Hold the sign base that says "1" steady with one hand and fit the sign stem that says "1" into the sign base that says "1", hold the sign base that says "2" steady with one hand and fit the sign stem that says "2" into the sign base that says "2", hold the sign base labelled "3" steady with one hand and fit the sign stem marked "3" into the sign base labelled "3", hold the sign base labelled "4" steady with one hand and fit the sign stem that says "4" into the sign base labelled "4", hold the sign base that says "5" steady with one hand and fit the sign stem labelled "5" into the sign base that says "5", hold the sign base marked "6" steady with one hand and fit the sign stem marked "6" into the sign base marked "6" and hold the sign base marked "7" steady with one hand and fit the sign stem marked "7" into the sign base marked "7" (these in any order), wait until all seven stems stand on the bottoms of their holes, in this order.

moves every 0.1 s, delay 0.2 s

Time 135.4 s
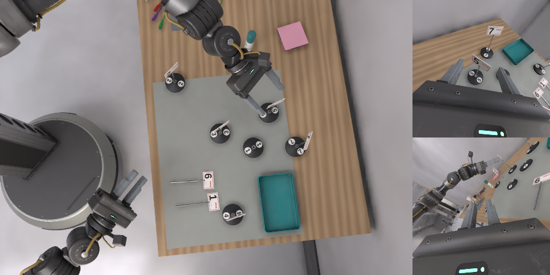C581 R459722262563500578557568454022e363713172 L544725309564558449438500422076e450667379

L470495472505489515500
L468501469506489516500e519487473
L466503468506489517500e522486467
L465503468506488517500e523483462
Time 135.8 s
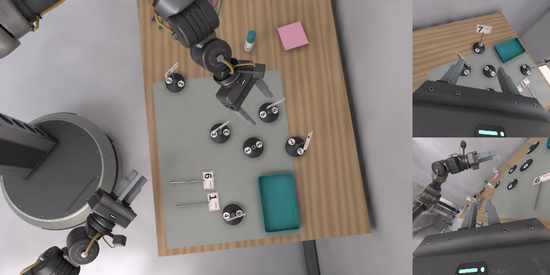C581 R459722262563500578557568454022e363713172 L534718301559570460448494415076e452663376

L464503468506487517500
L464502468506488517500
L464503468506488517500
L463503468506488517500e517479450
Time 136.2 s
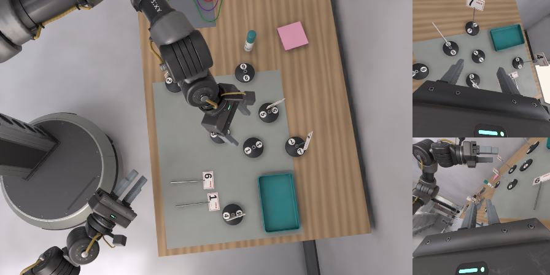C581 R459722262563500578557568454022e363713172 L521719289547584473464491407076e460658363

L463503468506488517500e514473446
L463501468506488517500e510471446
L462501468506488517500e506472447
L462501468506488516460e502472449
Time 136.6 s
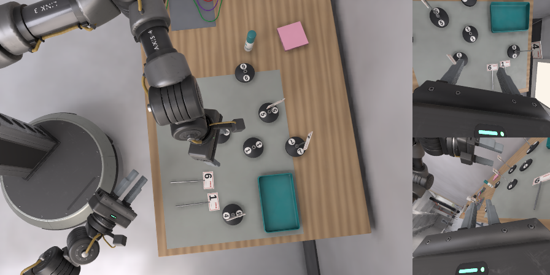C581 R459722262563500578557568454022e363713172 L507720276530594486481491402076e467650345

L465504470506488516460e500477449
L468507473505488516460e498482453
L474519478504491513460e499493461
L480534483503494509470e501506471
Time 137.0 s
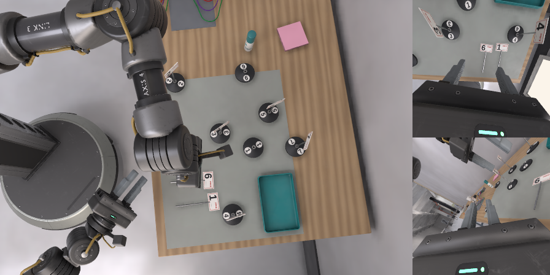C581 R459721262563500578557568454022e363713172 L493721264510599497499497400063e469639325

L488548490e506525482
L495554496
L499549500
L500537500
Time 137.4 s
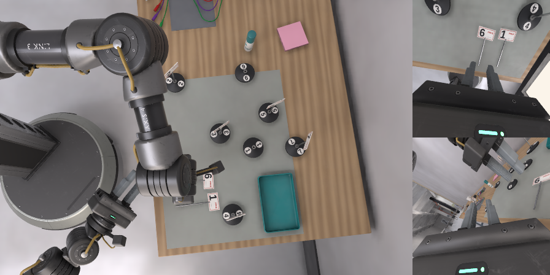C581 R458721261563500578557568454022e363713172 L486735258500600501506501400026e469641312

L499522499
hold
L500502500
hold
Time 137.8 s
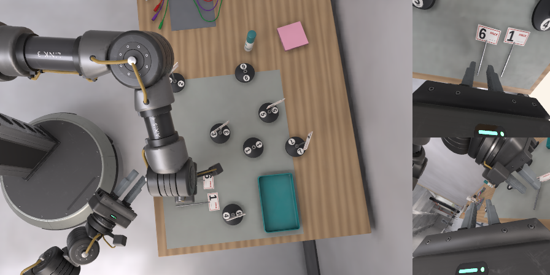C581 R459722262563500578557568454022e363713172 L486748258500600501506501400026e471651310

hold
L500507500500501500494
L500515500500501500492
L499519500
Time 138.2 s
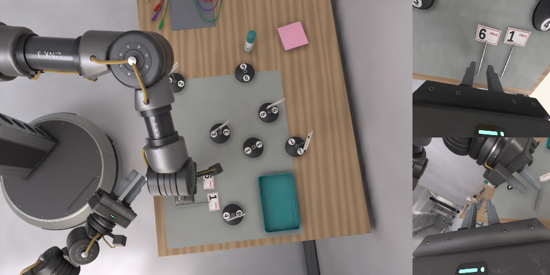C581 R459722262563500578557568454022e363713172 L486748258500600500506500400026e471652311

L500518500
L500513500
L500508500
hold
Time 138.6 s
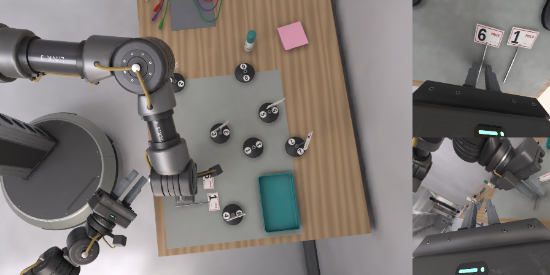C581 R459722262563500578557568454022e363713172 L486755258500600500505500400018e471656310

L499501500
hold
L499501500500500500482
hold
hold
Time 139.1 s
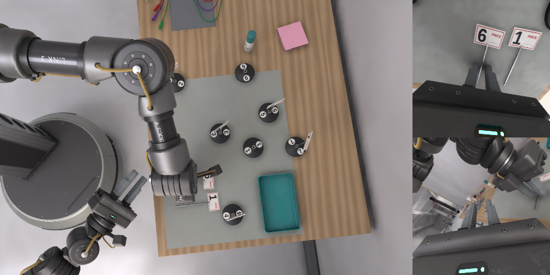C581 R459722262563500578557568454022e363713172 L486756258500600500505500400018e471657309

hold
hold
hold
hold
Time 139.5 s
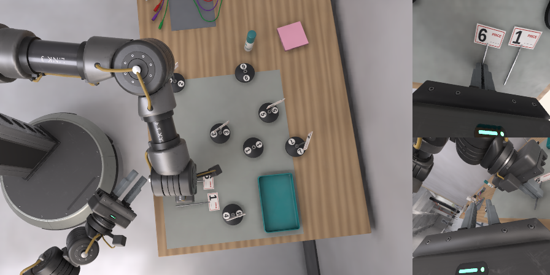C581 R459722262563500578557568454022e363713172 L486756258500600500505500400003e471657309

hold
L499489503
L498478505499501500500
L497475505495505497500
L496481506490510495500
L495487508487513493500
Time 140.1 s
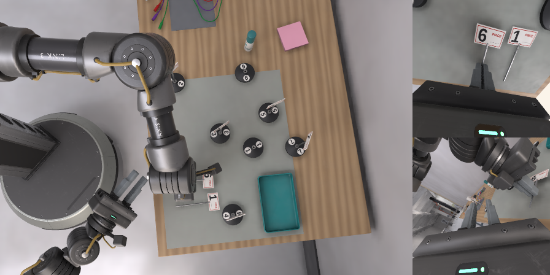C581 R459722261563500578557568454022e363713172 L485751259500600499504499400003e471655311

L494489511486514493500
L493490511486514492500
L492490511486513492500
L492490511486513492500
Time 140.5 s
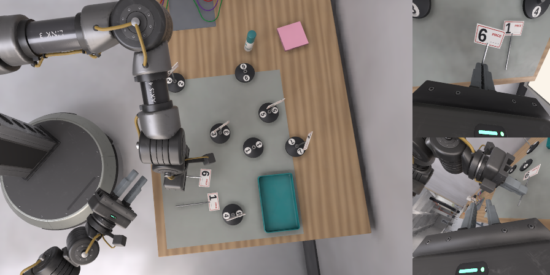C581 R459722262563500578557568454022e363713172 L483746262508598482486483402003e471653328

L492489511486514493500
L492489511486514493500
L491489512486514493500
L491489512486513492500
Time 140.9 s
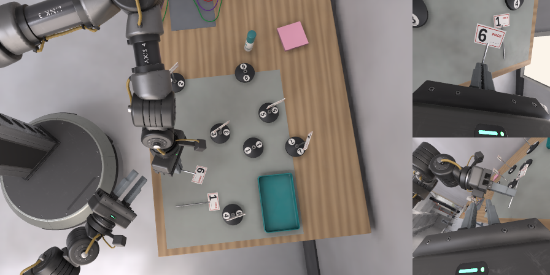C581 R459722262563500578557568454022e363713172 L480742267513592462466468411003e467655348

L491489511486513492500
L491489511486514492500
L491488512486514493500
L491488512486514493500
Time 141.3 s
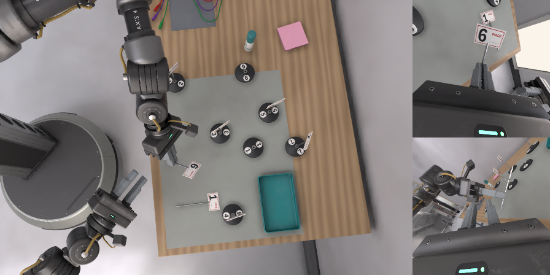C581 R459722262563500578557568454022e363713172 L477738271514581444447458426003e459661366

L490488512486514492500
L490489512486514492500
R501500501500500500497 L490489513486513493500
R506500507 L490488512486513493500
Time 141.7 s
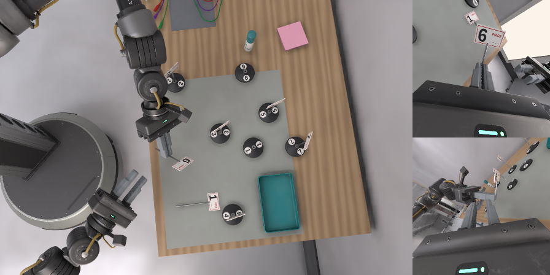C581 R459722262563500578557568454022e363713172 L473733276510568427430453446003e448665381

R512500515 L490489512487513493500
R519500524 L492491510489511494500
R524500530 L495494508492508496500
R525500531 L497496504
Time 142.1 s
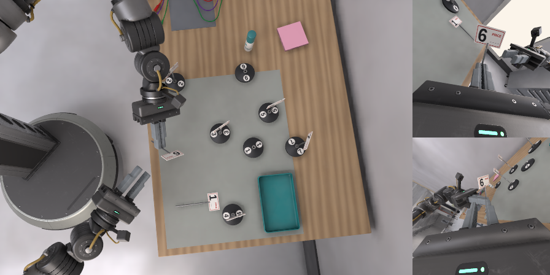C581 R462722265562500578557568454019e365713175 L469729280502554416418453468003e439667390

R522500527
R517500521 L499499500500500500500
R513499516500500500500
R507499509
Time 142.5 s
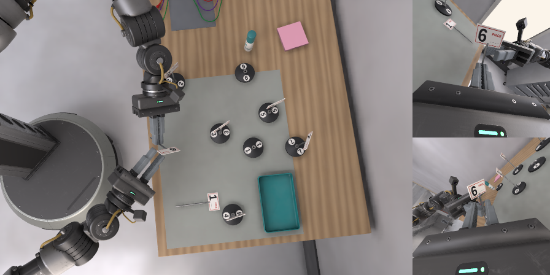C581 R471722277562500578557568454019e372711188 L468728282499549413415453475003e436668392

R503500504 L500500499
hold
R500500499500500500481
hold
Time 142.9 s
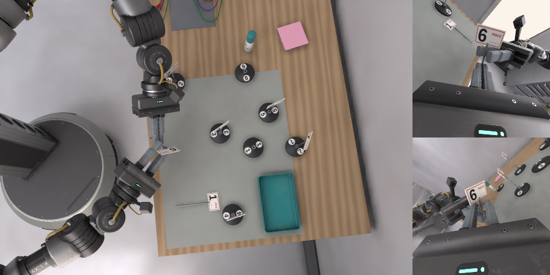C581 R473722280562500578557568454019e375710194 L468728282499549413415453475003e436668392

hold
hold
hold
hold
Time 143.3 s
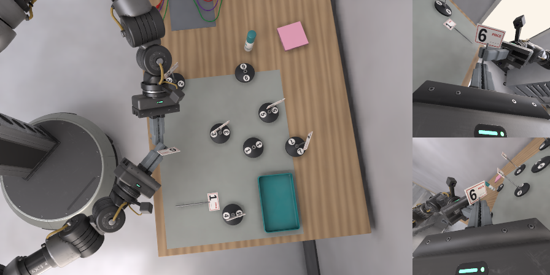C581 R473722280562500578557568454003e375710194 L468728282499549413415453475003e436668392

L499500500500500500519
hold
hold
hold
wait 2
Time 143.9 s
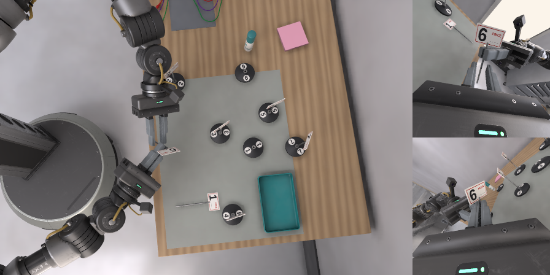C581 R473722280562500578557568454003e375710194 L468728282499549413415453474021e436668392

L500497505e493504504
L500491515
L505484527500498499500
L513478537502495498500
R499499498499500498500 L524476540504491496540
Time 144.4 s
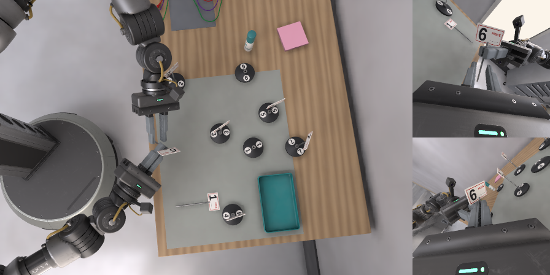C581 R474722280562500578557568454003e375710194 L468727283499549413415453474022e434669394

R500500492497500496500 L535475538506487495540e477505513
R502501484494500492500 L543478535507484494540
R503501477491500489500 L547480534507482493540
R503501474489500487500 L545487534507481493527
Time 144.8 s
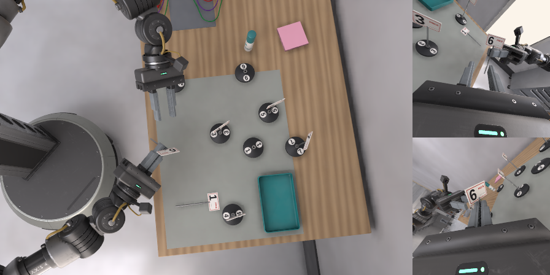C581 R473722279562500578559566453003e375709194 L476718299511552416417458463038e422670401

R502500473488500486500 L544495534508481493500
R502500472488501486500 L542505533508481493500e500502500
R503500472488500485500 L541514532508482493500
R503500471488500485500 L539523531507482493500
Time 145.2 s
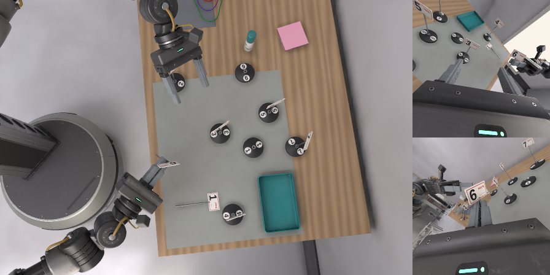C581 R475722271562500578567551446003e375706188 L491712311532557425424468443080e419670403

R503500471488500485500 L537532531507482493500
R503501472489500486500 L536538531507481493500
R503500474489500487500 L535541531508481492500e512502493
R503500477491500488500 L534541530508481493500e517502490
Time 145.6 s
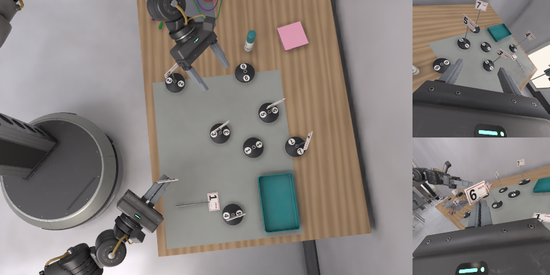C581 R476722260563501578575527439003e374703181 L507719324554560441438481424080e420670402

R502500482493500491500 L533540529507482493500
R500501489496500494500 L529536523506485494500
R500500495 L521530514504491496500e527493483
R500500498499500499500 L512520505502496498500
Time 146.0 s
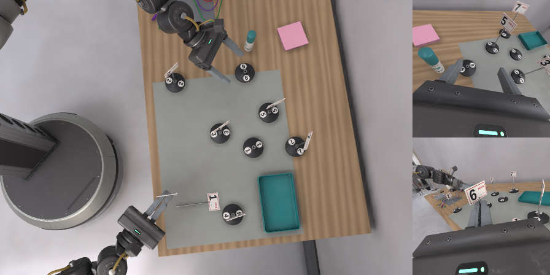C581 R477722250563500578578503437003e373701178 L522736337573559465460495409080e426671399

L504511500
hold
hold
hold
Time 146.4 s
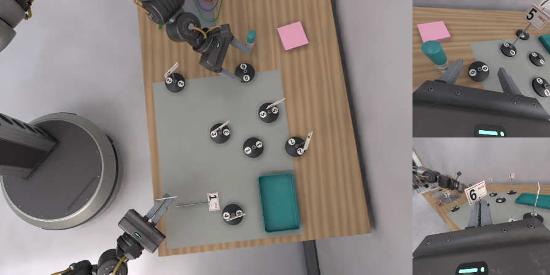C581 R477722248563500578578500437003e373701177 L528745341577558473467500406080e434669394

hold
hold
hold
R499500500 L500499499
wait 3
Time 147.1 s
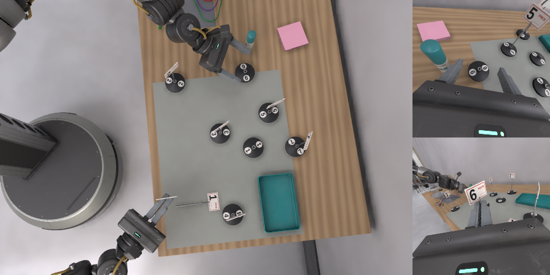C581 R477722248563500578578500437003e373701177 L528745341577558473467500406080e434669394

L504508498500500500496
L508516497
L509521496
L507520497
L504514498
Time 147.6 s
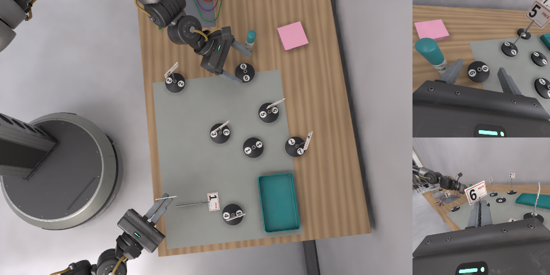C581 R477722248563500578578500437003e373701177 L529748340577558473467500406076e437669391

L501508499
hold
hold
hold
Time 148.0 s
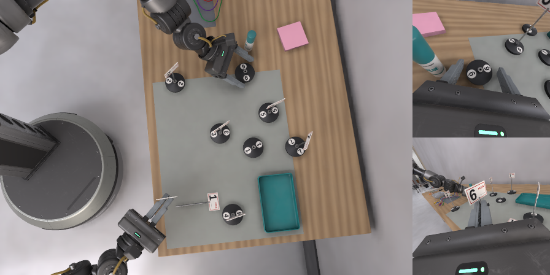C581 R477722248563500578578500437003e373701177 L531754339577558473467500406076e442670387

L500500500500500500460
L500500500500500500460
L499500500500500500460
L499499500500500500460
L499499500500500500460
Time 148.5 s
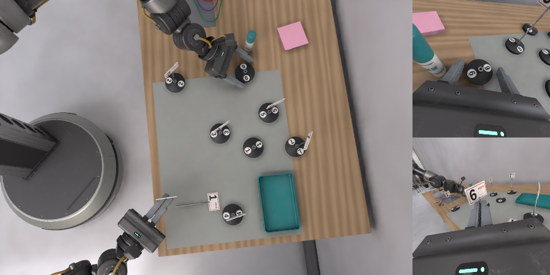C581 R477722248563500578578500437003e373701177 L531754339577558473467500406066e442670387

L500499500500500500490
L500499500500500500490
L500499500500500500490
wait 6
L499499500
hold
hold
L498488499
L496476496
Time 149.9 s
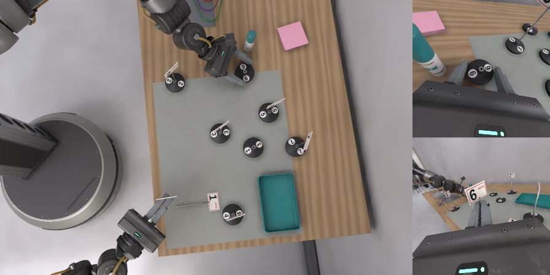C581 R477722248563500578578500437003e373701177 L531754339577558473467500406060e442670387

L489465487500504499500
L480460478500508499500
L474458471500511500500
L473458468500512500500
